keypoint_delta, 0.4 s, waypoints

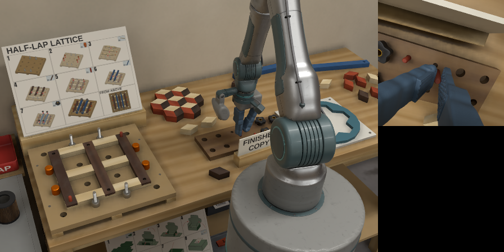R 200 1002 1298, 0 100 0, -90 0 -43, 9. Base. Camera 1077, 1 60 80, 100 -2 0

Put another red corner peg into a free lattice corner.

R423459445494499498502499501
